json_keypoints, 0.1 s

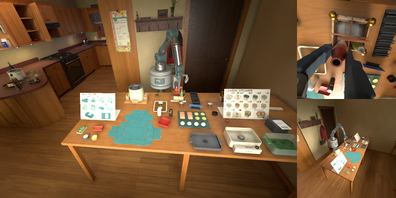R 385 258 959, 1 1 -100, 16 99 1, 40. Base. Camera 1815 210 1730, -82 -19 -55, -19 98 -7
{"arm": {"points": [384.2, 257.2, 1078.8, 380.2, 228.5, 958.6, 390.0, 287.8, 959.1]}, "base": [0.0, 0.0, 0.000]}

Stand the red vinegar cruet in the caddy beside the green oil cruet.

{"arm": {"points": [384.4, 256.6, 1074.5, 381.2, 232.4, 954.3, 389.6, 282.6, 954.7]}, "base": [-0.1, -0.1, 0.000]}
